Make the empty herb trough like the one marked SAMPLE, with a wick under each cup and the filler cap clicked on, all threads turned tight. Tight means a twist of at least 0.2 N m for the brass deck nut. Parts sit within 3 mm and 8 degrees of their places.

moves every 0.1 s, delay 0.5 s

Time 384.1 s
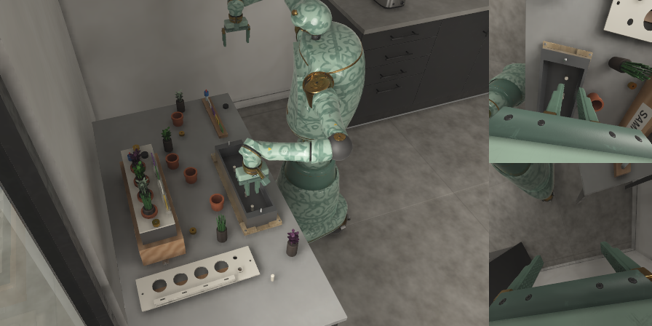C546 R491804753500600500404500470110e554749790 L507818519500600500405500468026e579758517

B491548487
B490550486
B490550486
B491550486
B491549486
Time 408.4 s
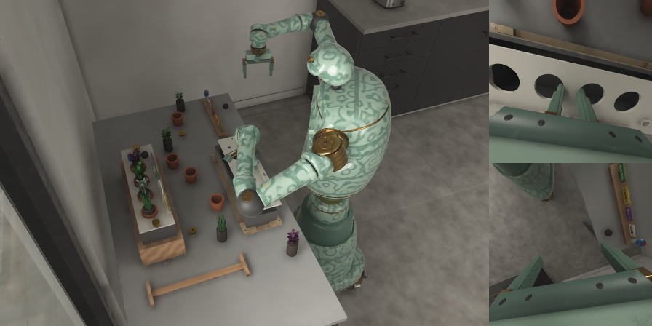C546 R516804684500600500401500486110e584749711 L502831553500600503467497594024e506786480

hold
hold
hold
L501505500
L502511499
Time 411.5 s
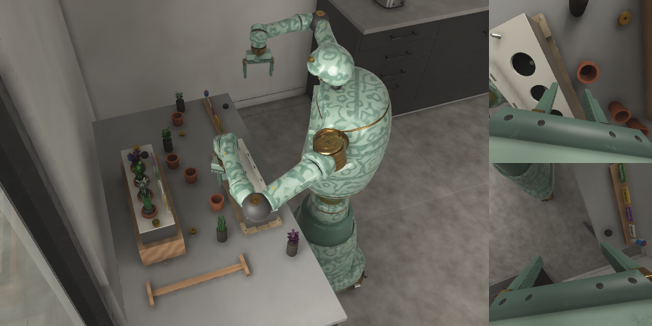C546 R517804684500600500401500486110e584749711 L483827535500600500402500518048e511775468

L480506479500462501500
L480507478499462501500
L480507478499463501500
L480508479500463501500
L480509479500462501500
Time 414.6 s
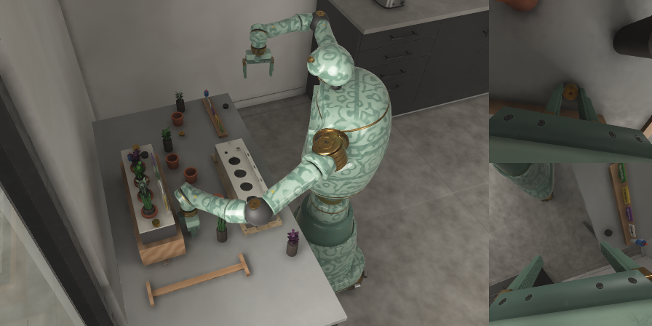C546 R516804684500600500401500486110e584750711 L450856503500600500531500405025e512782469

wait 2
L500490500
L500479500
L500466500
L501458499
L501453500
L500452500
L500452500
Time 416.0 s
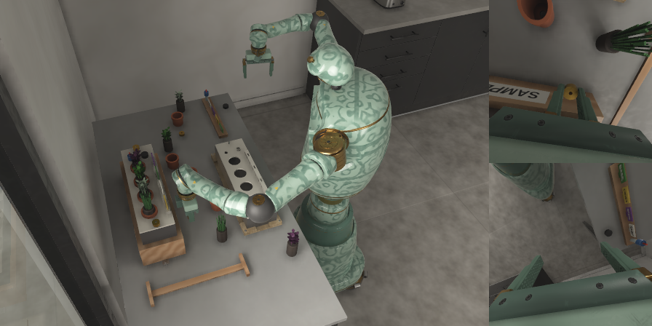C546 R516804684500600500401500486110e584750711 L450831503500600500531500405024e513772465

hold
hold
hold
B500499503
B498496511
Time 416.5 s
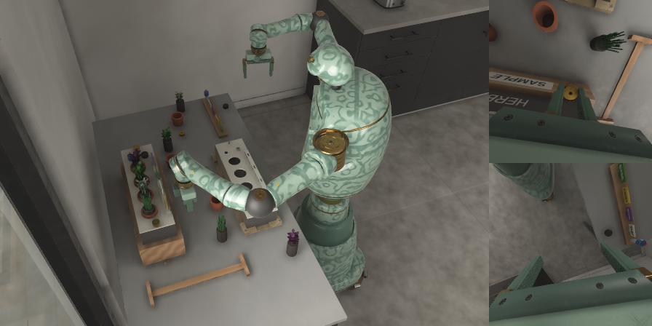C546 R516804684500600500401500486110e584750711 L450817503500600500531500405024e512766465

B497492523
B495488536
B494484547
B493481556
L501499500 B492478565
B492475571
B492473576
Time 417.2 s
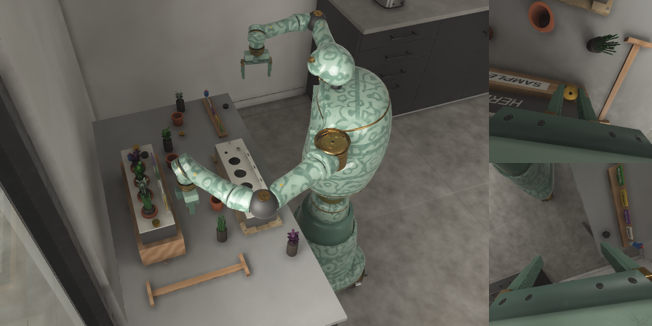C546 R514804683500600500401500483110e580750712 L454818499500600500534500406024e517766464

B491473578
B491474577
B491474575
B491475571
B492478564
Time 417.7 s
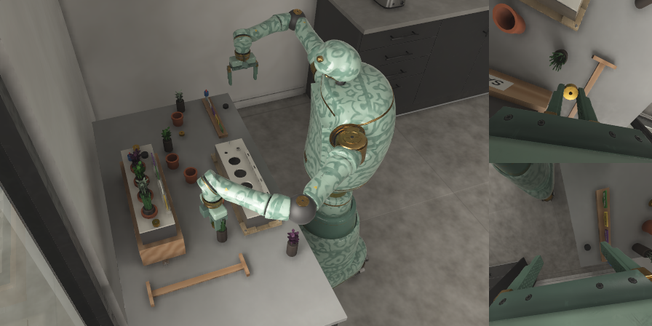C546 R497804672500600500408500462110e556750715 L478817480500600500554500416024e547766459

B494481556
B495484547
B495487537
B496492524
B498496511
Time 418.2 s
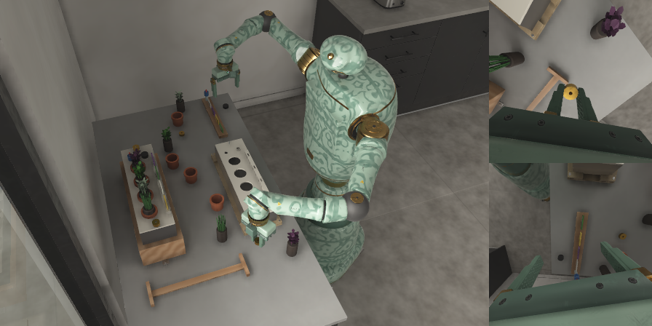C546 R479804653500600500422500438110e523749711 L515817464500600500575500434024e587766463

hold
hold
hold
hold
L496498512500497500500
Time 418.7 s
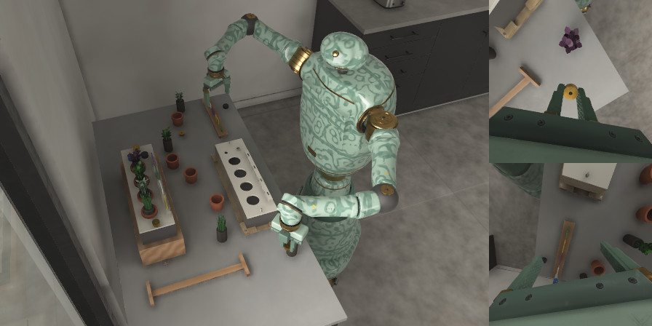C546 R471804641500600500433500426110e506749704 L537817459500600500585500447024e609766470

L491498524500493500500
L486498537500489500500
L482497546500487500500
L480498550500486500500
L480499552500485501500
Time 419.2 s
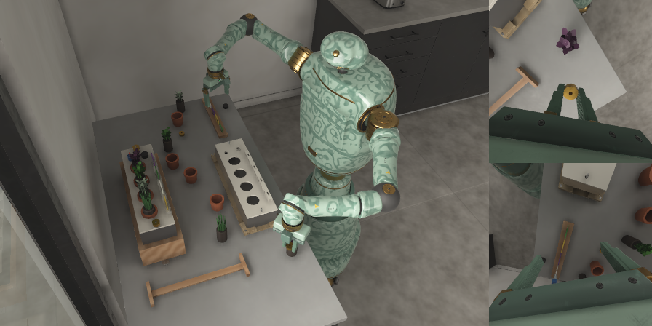C546 R471804640500600500433500426110e506750704 L538817459500600500585500447024e609766470

L480501552500485501500
L481503551500485500500
L481507550500486500500
L482510546500487501500
L487514534500490501500
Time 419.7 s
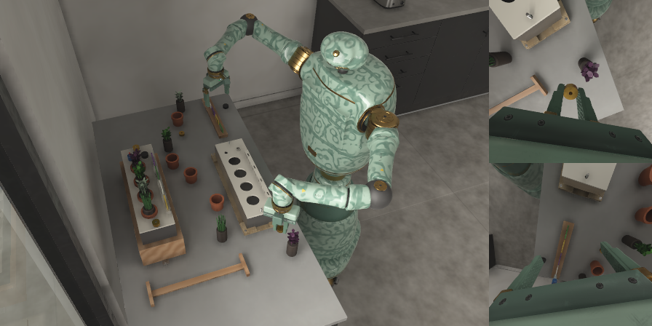C546 R471804640500600500433500426110e506750704 L530817479501600500594499465024e602763472

L493515519500494501500
L498510508
L500503502
hold
hold
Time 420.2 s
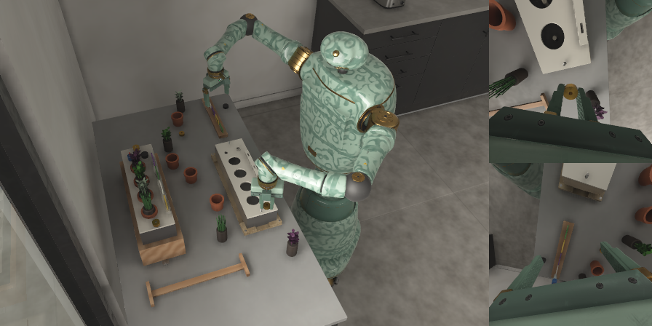C546 R471804640500600500433500426110e506750704 L519820506500600500600500491024e586761478

hold
hold
L501499499
hold
hold
hold
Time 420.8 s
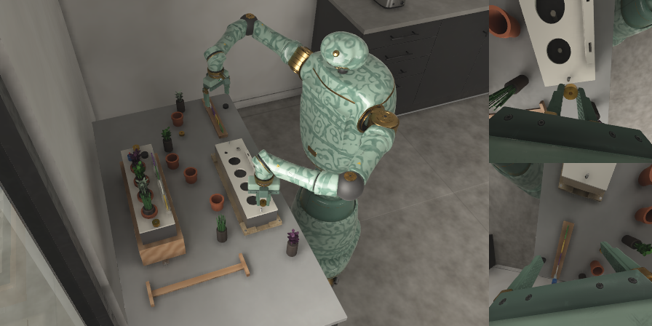C546 R471804640500600500433500426110e506750704 L517824511500600500600500497024e583763480

L498506503
L497513506
L497513505
L497510503
L499508500
L501508498
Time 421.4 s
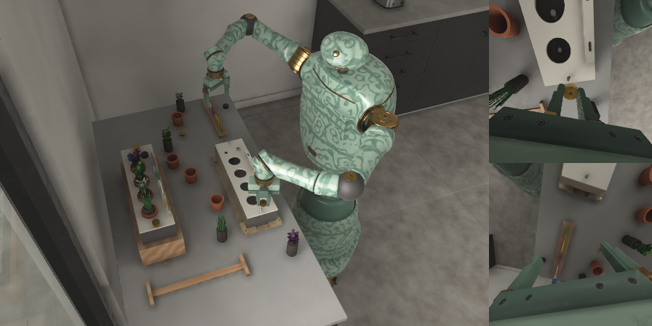C546 R471804640500600500433500426110e506750704 L517824511500600500600500497024e583763480

L501506498
L501504500
hold
hold
hold
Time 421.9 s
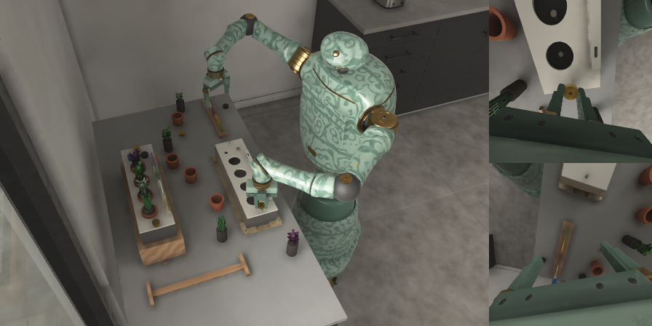C546 R471804640500600500433500426110e506750704 L516830513500600500600500497024e581767481

R490505500500499500500
R477511501500497500460
R464518502500495500460
R456523502500494500460 L500500500500500499500
R453526501500494501476
R453527501500494501500
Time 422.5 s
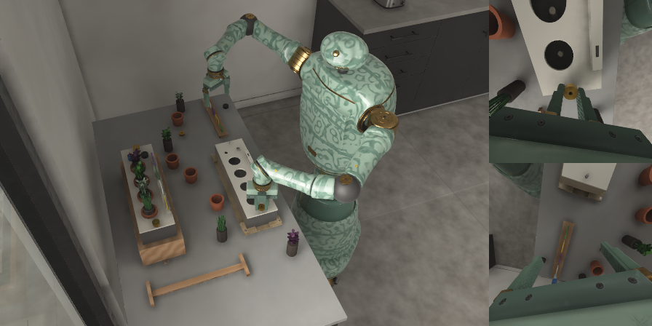C546 R471804640500600500433500426110e506750704 L516832512500600500600500497024e581768481

R452529502500494501500
R454531502500494501500
R458535502500494501500
R463539502500495502500
R477542501500497502500
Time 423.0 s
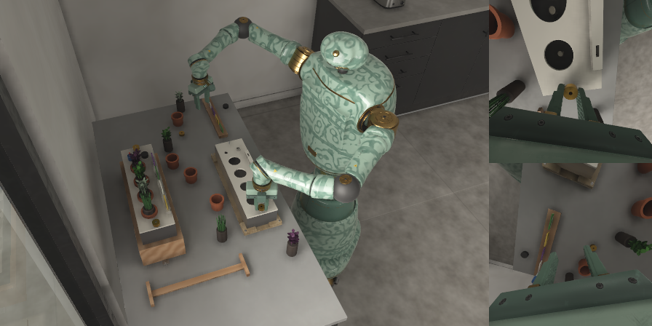C546 R452814641501600500440501420048e499749695 L516832512500600500600500497024e581768481

R491543501
R498536501 L501499501
R500528500
R500515500
hold
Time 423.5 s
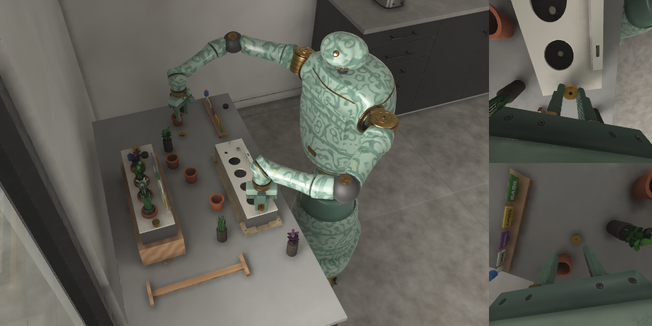C546 R429832641501600500448501414048e488758677 L516832512500600500600500497024e581768481

hold
hold
hold
R502509497
R503518494
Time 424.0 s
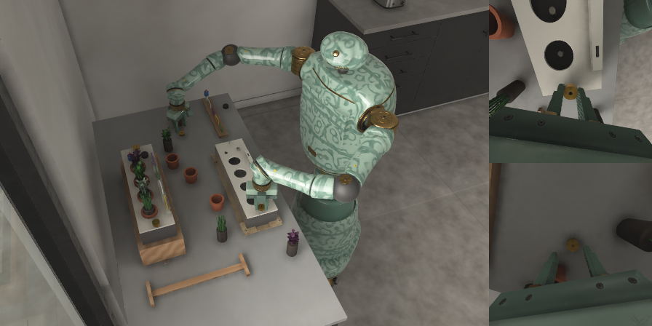C546 R426849641500600500449500414048e487767671 L516832512500600500600500497024e581768481

R503519495
R501513499500500500460
R501506500500500500460
R501501500500500500460
R501500500500500500490
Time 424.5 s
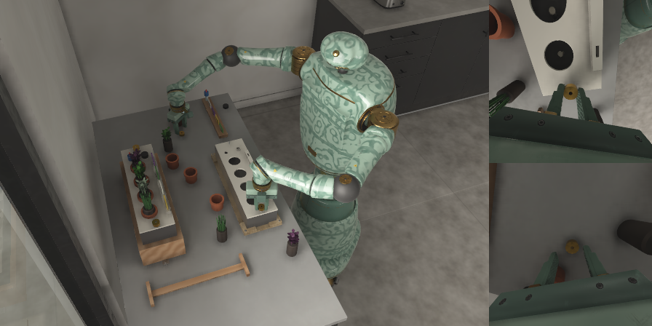C546 R427852640500600500449500414048e487768671 L516832512500600500600500497024e581768481

R500498500500500500490
R500488500500500500490
R501475500500499500500
R505463498500497500500
R511458494500493500500
R521462487500486500500
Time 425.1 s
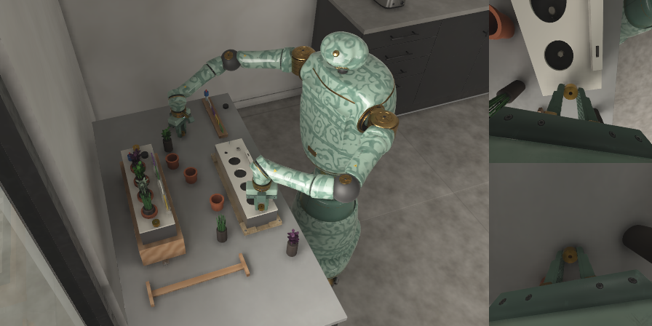C546 R427857639500600500449500414024e487772668 L516832512500600500600500497024e581768481

R530469480500480499500e505475514
R535476478500476499500
R536480477500475499500
R535483478500476499500
R535484478500476499500
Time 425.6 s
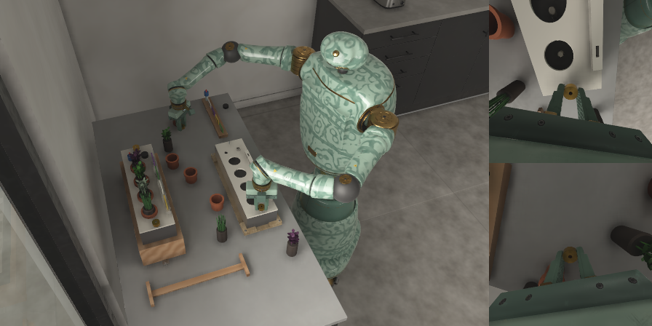C546 R429843638499600500454500411024e487763674 L516832512500600500600500497024e581768481

R535485477500476499500
R535486477500476499500
R536488477500475499500
R536490477500476499500
R534491478500476499500
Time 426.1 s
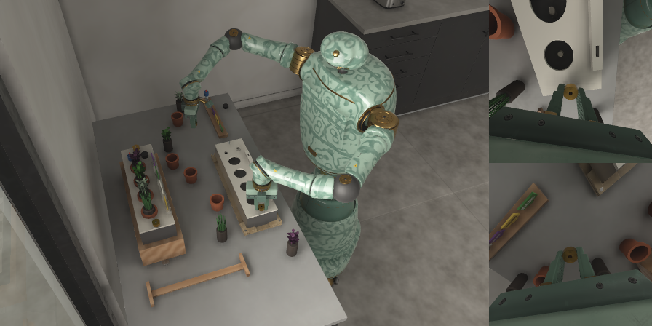C546 R446830627499600500493500400024e490753681 L516832512500600500600500497024e581768481

R534492478500476499500
R534495478499476500500
R533499479499477500500
R526505483500482499500
R518509489500489499500
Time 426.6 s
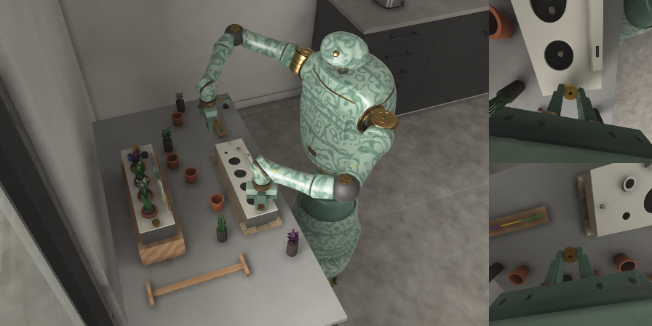C546 R465824615499600500537500407024e491748680 L516832512500600500600500497024e581768481

R509507495500494500500
R503503499500498500500
hold
hold
R502505501
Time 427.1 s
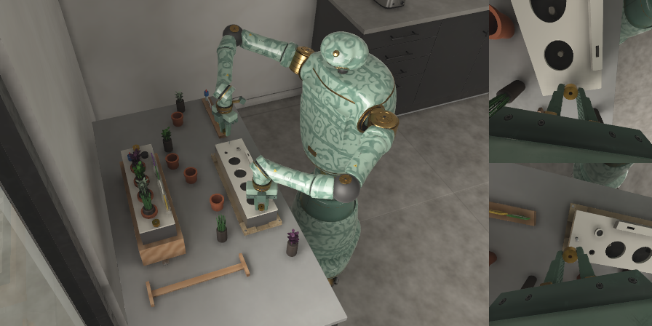C546 R482823604500600500572500430024e489746673 L516832512500600500600500497024e581768481

R504511502
R504513502
R502510502
R500508500
R498507499
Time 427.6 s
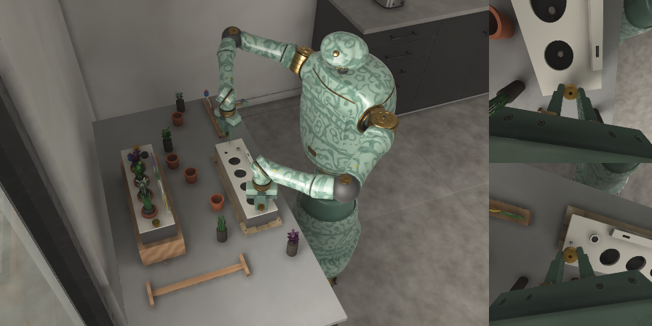C546 R484825603500600500575500434024e488746672 L516832512500600500600500497024e581768481

R499506499
R500503500
R501503500
hold
hold
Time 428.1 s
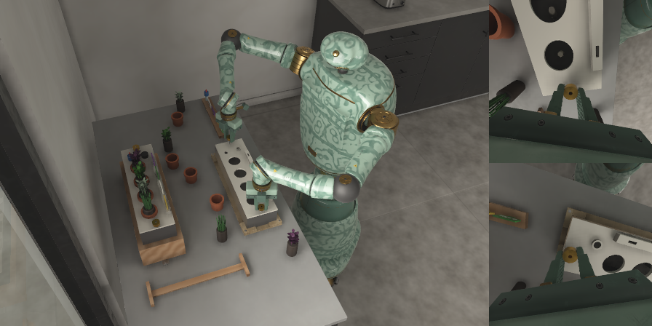C546 R485831604500600500575500434024e488749671 L516832512500600500600500497024e581768481

R501500500
R501498500
hold
R500500500
hold
R499500500
R500500499
